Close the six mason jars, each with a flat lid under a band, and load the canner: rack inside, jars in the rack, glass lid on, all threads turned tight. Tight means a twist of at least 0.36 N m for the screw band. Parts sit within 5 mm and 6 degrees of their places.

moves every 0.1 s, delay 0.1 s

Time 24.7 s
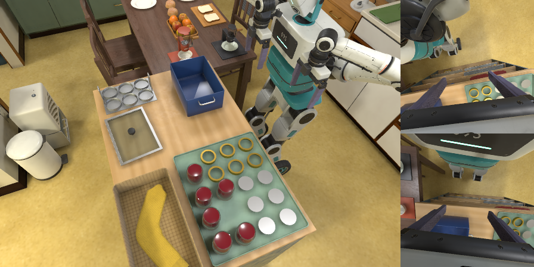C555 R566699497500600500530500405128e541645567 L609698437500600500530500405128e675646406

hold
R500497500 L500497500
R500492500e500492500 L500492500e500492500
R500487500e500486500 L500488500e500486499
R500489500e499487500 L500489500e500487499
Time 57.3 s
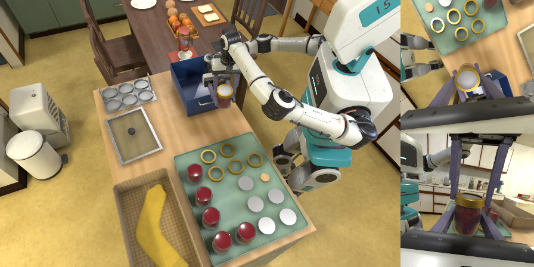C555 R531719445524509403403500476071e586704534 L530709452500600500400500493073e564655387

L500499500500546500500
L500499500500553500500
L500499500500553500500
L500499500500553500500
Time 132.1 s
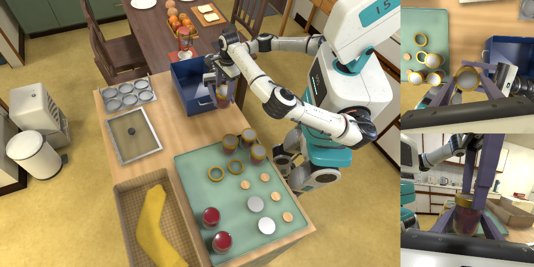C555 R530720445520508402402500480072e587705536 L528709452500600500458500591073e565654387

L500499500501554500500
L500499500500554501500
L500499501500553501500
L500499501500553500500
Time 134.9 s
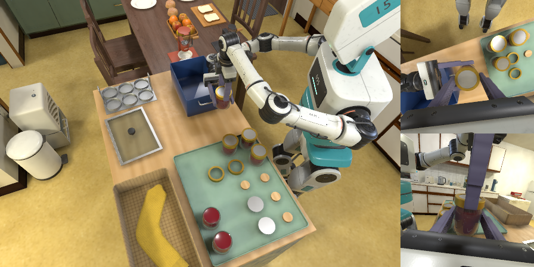C555 R529720445516509402401500484072e588705537 L528710452500600500518500402073e563661387

L502499500500504500500
hold
L501500500
R502499500500497500533
hold
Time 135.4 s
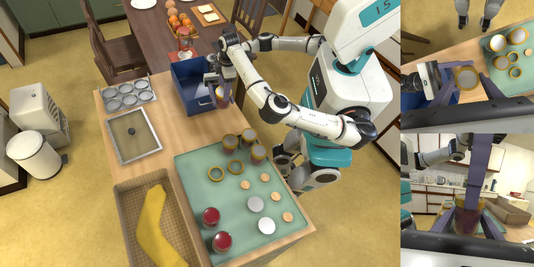C555 R529720445516509402401500484072e589705538 L528710452500600501517500402073e563661387

L502500497
R501500500500497500500 L503499485500499500500
L505499469500492500500e498496464
L509500452500477500500e501492445
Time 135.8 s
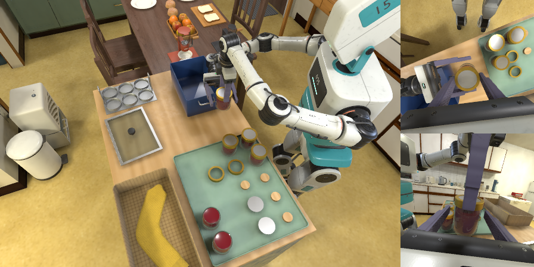C555 R530719445518509402402500482105e588705537 L529710451501600500514500401073e562661384

L511500440500463499500e505495436
L501501437500457499500e508499442
L487503439499456499500e510502453
L473506445499455499500e509504466
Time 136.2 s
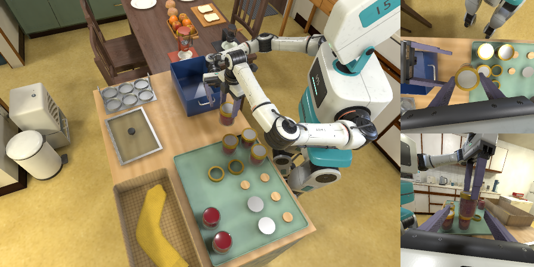C555 R530719445519509402402500481105e587705536 L532711425500600501559501419073e564660359

L465513451500457499500e505507478
L467526463500466500500e502513486
L475539475499476500500e499517493
L486550488499487500500
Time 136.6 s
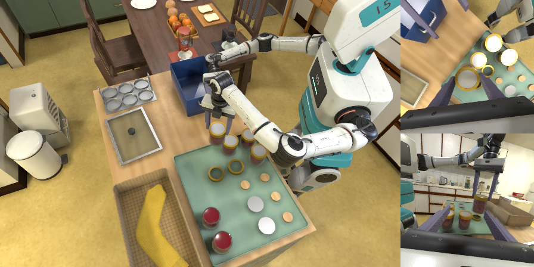C555 R530720445519509402402500481105e587705536 L518719404501600501595500468073e566663348

L494554496500495501500
L500544499
L501528500
L501513501
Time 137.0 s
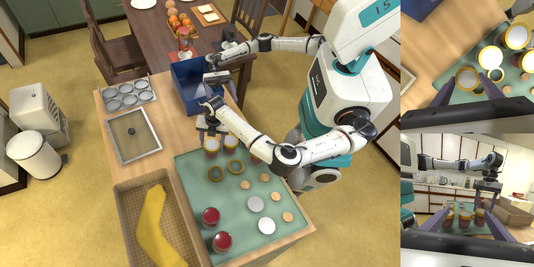C555 R530720445519509402402500481105e587705536 L514741401500600501598500481073e566673345

L500505501500500500511
hold
hold
hold
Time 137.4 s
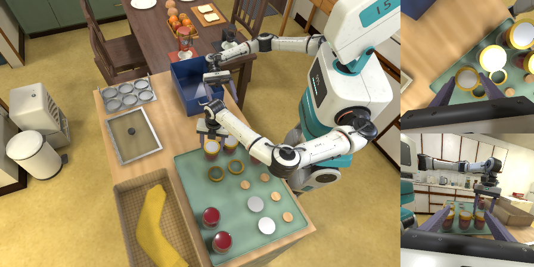C555 R530719445519509402402500481105e587705536 L515744401500600501598500481074e565675345

L501499500
L501488499
L502478497500498500500
L508479488500494500500
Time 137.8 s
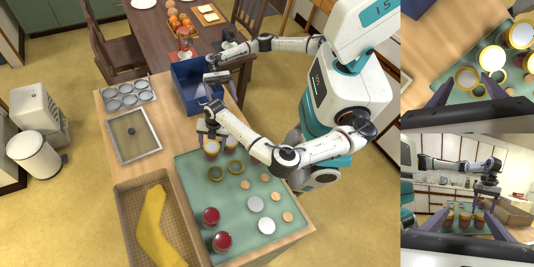C555 R530720445519509402402500481105e587705536 L515742401500600501598500481084e566674345

L517488475500489500500
L525498462500482500500
L532505452500477499500
L535510448500476499500
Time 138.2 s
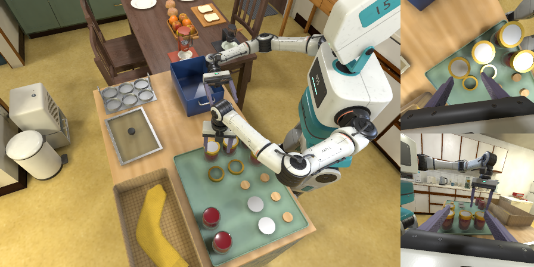C555 R530720445519509402402500481105e587705536 L521737391499600501600501498084e572672334

L536512448500475499500
L536513448500475498500e544504460
L535514448499475498500
R500500500 L535513448499475499500
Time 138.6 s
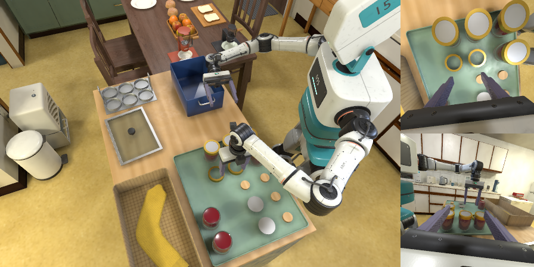C555 R530720445519509402402500481105e587705536 L537741368500600501594500535084e590674314

L536513448500475499500
L535513448500475499500
L535513448499476499500
L535512449499476499500
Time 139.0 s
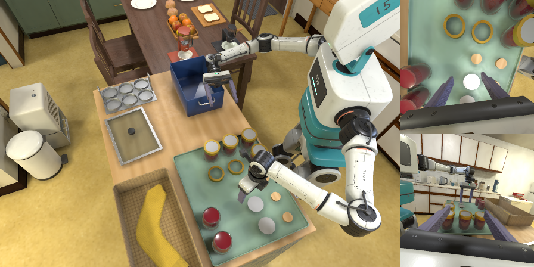C555 R530720445519509402402500481105e587705536 L552747345500600501574499567084e614679301

L533511451500477499500
L527510460500481499500
L519507471499486499500
L509503485
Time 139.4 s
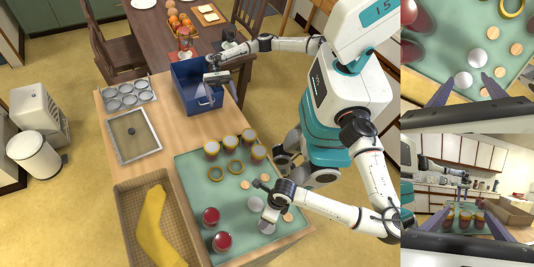C555 R530720445519509402402500481105e587705536 L566752324500600501547499588084e636681297

L503501496499498500500
hold
hold
hold
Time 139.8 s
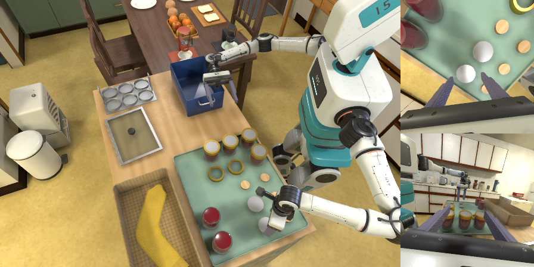C555 R530720445519509402402500481105e587705536 L568753320500600500541500591084e640681297

hold
L498509499
L497518498
L497519498
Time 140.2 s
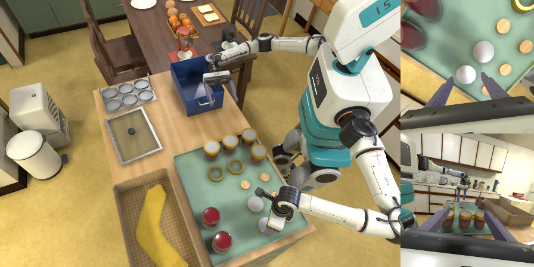C555 R530720445519509402402500481105e587705536 L568756320500600500541500591084e639681297

L497516499
L498509499
L499503499500500500477
L500501500
